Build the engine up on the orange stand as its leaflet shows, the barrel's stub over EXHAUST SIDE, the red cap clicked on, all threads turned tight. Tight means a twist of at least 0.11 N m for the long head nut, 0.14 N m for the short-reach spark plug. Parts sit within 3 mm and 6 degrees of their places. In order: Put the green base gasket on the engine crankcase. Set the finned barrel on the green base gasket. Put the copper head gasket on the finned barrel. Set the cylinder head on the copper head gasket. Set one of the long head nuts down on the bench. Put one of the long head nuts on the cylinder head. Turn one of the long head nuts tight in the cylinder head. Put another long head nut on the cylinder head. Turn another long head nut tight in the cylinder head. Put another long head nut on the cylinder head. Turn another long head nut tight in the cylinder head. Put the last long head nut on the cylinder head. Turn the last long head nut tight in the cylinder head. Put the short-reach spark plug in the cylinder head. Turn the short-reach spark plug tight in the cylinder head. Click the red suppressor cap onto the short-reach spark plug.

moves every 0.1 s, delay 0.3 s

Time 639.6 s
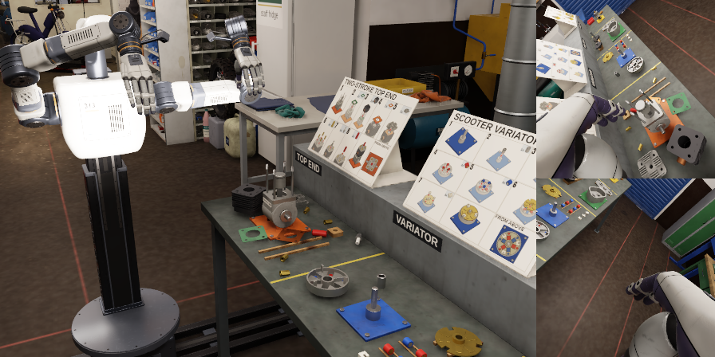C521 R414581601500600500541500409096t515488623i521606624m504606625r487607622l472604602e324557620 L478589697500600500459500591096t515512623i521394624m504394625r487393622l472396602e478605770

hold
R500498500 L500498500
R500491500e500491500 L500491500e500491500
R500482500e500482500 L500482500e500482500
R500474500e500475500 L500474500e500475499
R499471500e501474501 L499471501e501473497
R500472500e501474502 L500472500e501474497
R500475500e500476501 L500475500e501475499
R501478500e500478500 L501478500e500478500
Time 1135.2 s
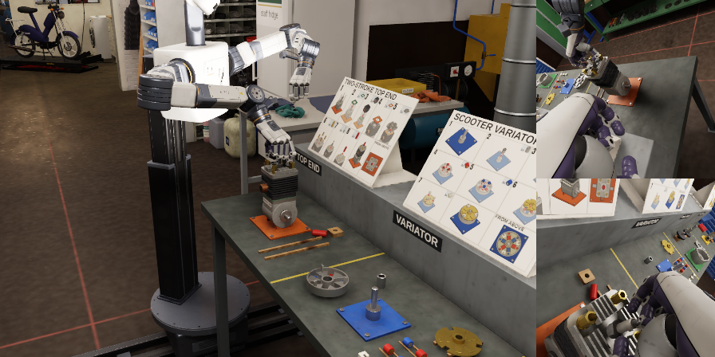C521 R507639646500600500578500438018t517524607i517570608m506543573r490540566l478539560e418576617 L526615751500600500537500593015t517474606i517432607m507457574r490460566l478460559e526563853

hold
Ri500495500
Ri500495500
Ri500495500
R501502501500500501500t499502500i501495500
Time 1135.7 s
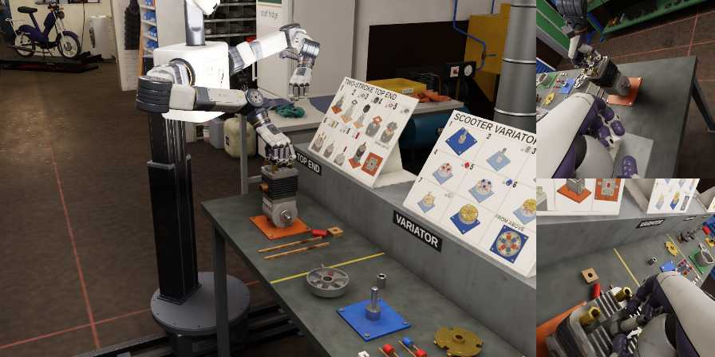C521 R507642646500600500579500439014t518527607i518567608m506544573r490540566l478539560e418577617 L526615751500600500537500593015t517474606i517432607m507457574r490460566l478460559e526563853

Rt499503500i501495500
Rt499504500i500499500
Rt499501499i500499499
Rt500506497i501493496m500500499r500500499l500500499
Rt501512494i503487493m500500497r500500497l501500497
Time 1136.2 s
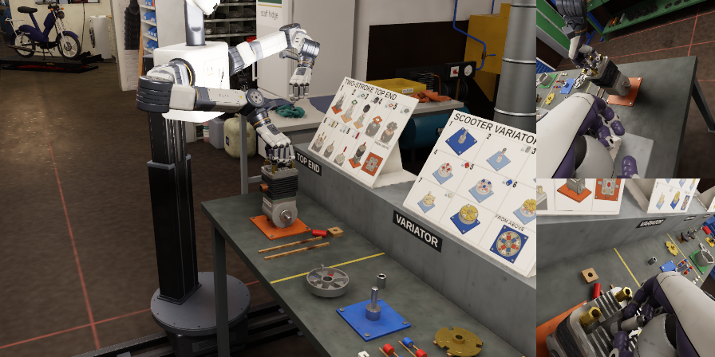C521 R507642646500600500579500439008t518530607i518561609m506543573r490540566l478539560e418577617 L526615751500600500537500593015t517474606i517432607m507457574r490460566l478460559e526563853

Rt501517491i503483490
R501502501500504500500m500500497r500500497l501501497
R501502502500512500500t501517491i501482490m500500497r500500497l501501497
R501502502500518500500m500500497
R501502502500521501500m500500497r500500497l500500498
R501502502500522501500i501482489m500500497r500501497l500500498e525498504
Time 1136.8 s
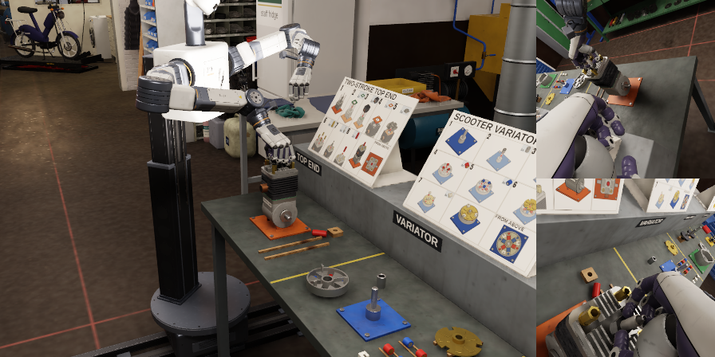C521 R506642646500600500578500438007t519530607i521561608m506544571r490540563l479539557e418577617 L526615751500600500537500593015t517474606i517432607m507457574r490460566l478460559e526563853

R501502502500523501500
R501502502500523501500m500500497r500501498l500501498
R501502502499523501500
R501502502499523501500e527499507
R501502502499523501500m501500497r499501499l500501499
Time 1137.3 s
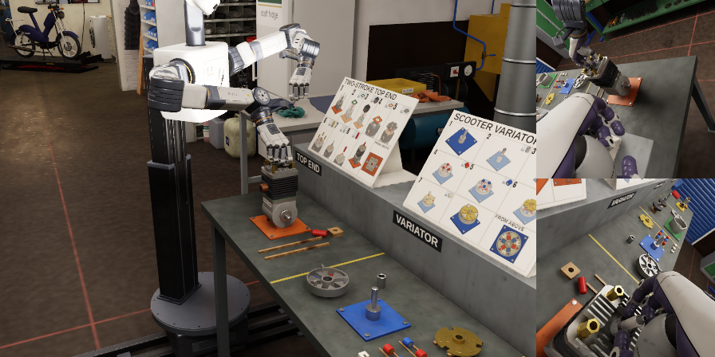C521 R506642646500600501554500416008t518530607i519561609m506544569r490540558l479540553e427576618 L526615751500600500537500593015t517474606i517432607m507457574r490460566l478460559e526563853

R501502502500519501500
R501502502500512501500
Rt502510496i501489495m500500498
Rt500501500i500499500m500499500
R501502502499501502500t500498500i500502500r501500500
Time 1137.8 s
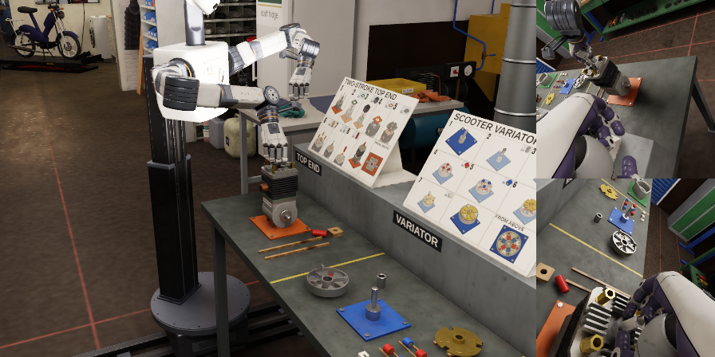C521 R506642646501600501522500402008t517530607i519562609m506545568r490541557l478541551e437576620 L526615751500600500537500593015t517474606i517432607m507457574r490460566l478460559e526562853

Rt500495500i500504500
Rt499491501i499509500m500500501r500500502l500499501
Rt500494500i499508499m500499504r500499504
Rt500498499i499505499m500498505l500498505
Ri499501499m500499506r500499506l500499504
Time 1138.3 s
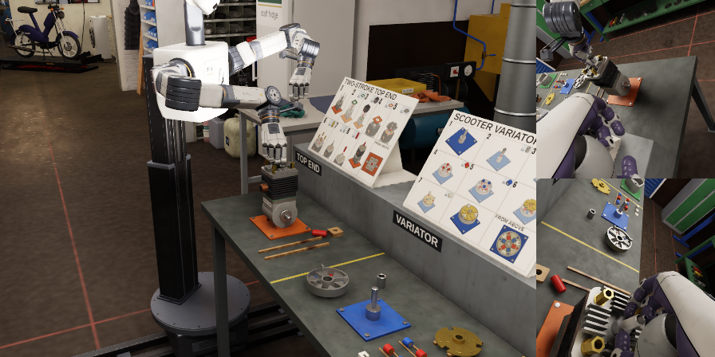C521 R506642646501600500518500402011t517529607i519563609m506545568r490542557l478542551e438577621 L526615751500600500537500593015t517474606i517432607m507457574r490460566l478460559e526563853

Rm500499506
Rm500500505r500500504l501500502
Rm500500505
Rr500500502l501500502
Rl500500502
